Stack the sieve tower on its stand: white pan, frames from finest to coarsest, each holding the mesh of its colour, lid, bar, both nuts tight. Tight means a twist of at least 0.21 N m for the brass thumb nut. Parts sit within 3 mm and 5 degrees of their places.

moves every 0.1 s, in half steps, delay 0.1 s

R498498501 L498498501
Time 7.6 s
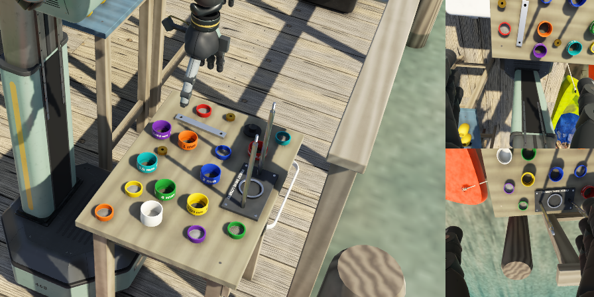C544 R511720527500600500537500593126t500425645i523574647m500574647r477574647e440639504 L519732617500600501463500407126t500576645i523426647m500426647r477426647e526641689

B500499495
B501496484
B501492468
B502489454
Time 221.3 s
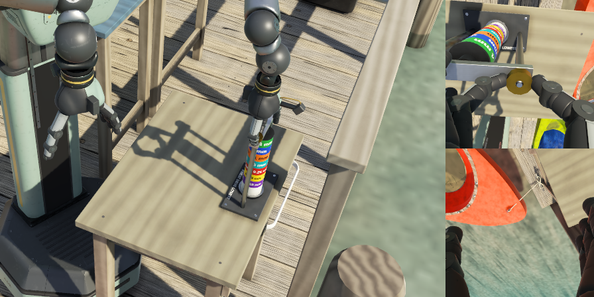C544 R453727483500600500573500569126t500425645i523574647m500574647r477574647e379646492 L550764534500600500453500412023t500521644i523422645m500480646r477420644e537666605

L496498501500606500500e499504494
L495498503500606500500
L496498501500608500500
L496498501500600500500
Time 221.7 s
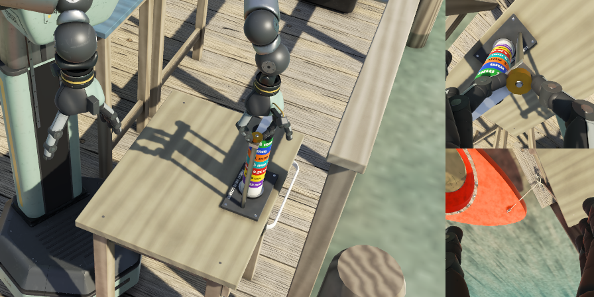C544 R453727483500600500573500569126t500425645i523574647m500574647r477574647e379646492 L550764534500600500404500473022t500521644i523422645m500480646r477422645e537665605

L497498503500562500500
L498498501500520500500
hold
hold
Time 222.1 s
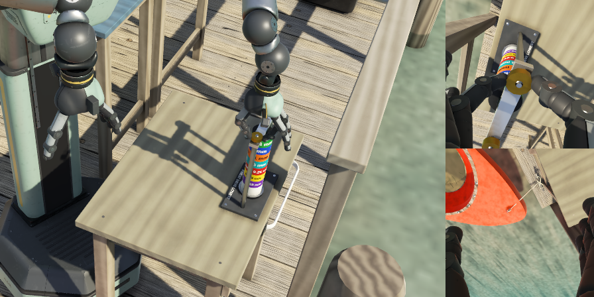C544 R453727483500600500573500569126t500425645i523574647m500574647r477574647e379646492 L549764534500600500401500511022t500521644i523422645m500480646r477422645e535662604

L497498503500502500500t500494498m500513496
L498498501500498500500t500498499m500504499
L498498501500458500500t500501500m500499500
L497498503500416500500
L499500506500396500500t500501500
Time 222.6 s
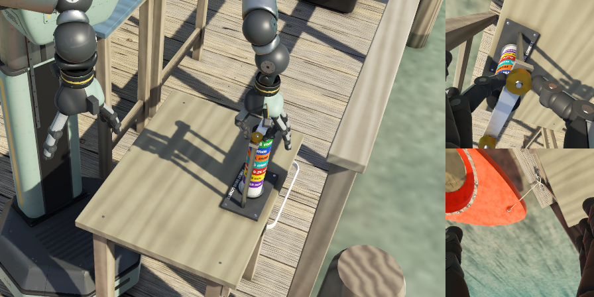C544 R453727483500600500573500569126t500425645i523574647m500574647r477574647e379646492 L549764534500600500400500498025t500521644i523422645m500479647r477422645e536663604

L499498504500394500500t500501500m500500499
L499498504500392500500t500503500m500499499
L500498502498394500500t500508500i500492496m500495499r500492496
L500500502498394500500t500507500i500486492m500495500r500484491
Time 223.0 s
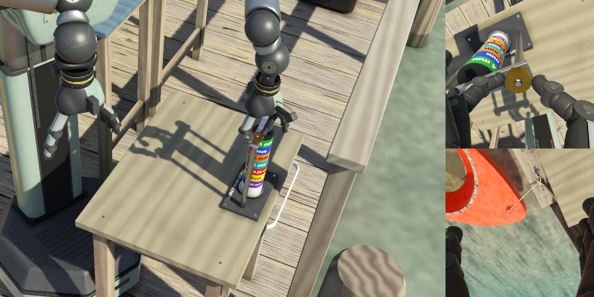C544 R453727483500600500573500569126t500425645i523574647m500574647r477574647e379646492 L549764534500600500432500427028t500523644i523422645m500477646r477422645e539668605

L499500504500394500500i500484491r500484490e505518497
L499498504500392500500i500485490r500485490e497504493
L498498501500394500500i500489492e497504493
L498498501498392500500r500493495e497502493
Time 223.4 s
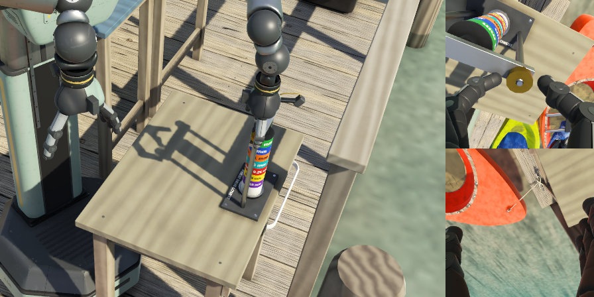C544 R453727483500600500573500569126t500425645i523574647m500574647r477574647e379646492 L549764534500600500506500400039t500529644i523404635m500472646r477405635e541671606

L500498502498392500500i500496496e499504496
L500498502500392500500i500497497e497502493
L499500504500394500500i500497497r500498498e496498491
L500500502500394500500i500497498r500498498e497502493
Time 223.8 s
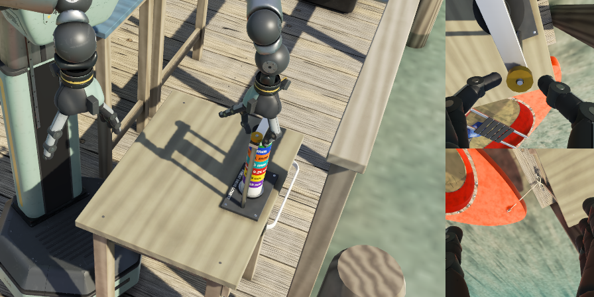C544 R453727483500600500573500569126t500425645i523574647m500574647r477574647e379646492 L549764534500600500577500436040t500530644i523401632m500472646r477399631e541672606

L498498501498394500500e499504496
L497498503498392500500i500497497e499504496
L499498504500392500500i500498498e497502495
L499498504500392502500i500499499e499506494
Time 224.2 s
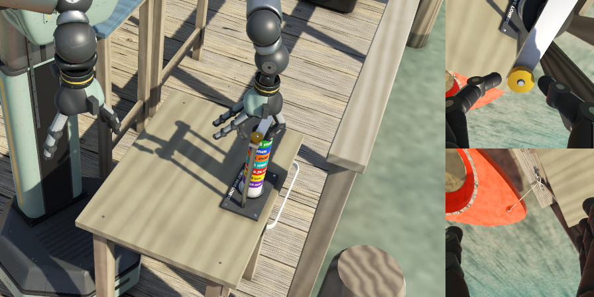C544 R453727483500600500573500569126t500425645i523574647m500574647r477574647e379646492 L549764534500600500599500511040t500530644i523398630m500472646r477399631e541671606

L500498502498394500500e499502496
L500500502498394500500e499502496
L498498501500394500500e496498493
L499498504500394500500e497504493
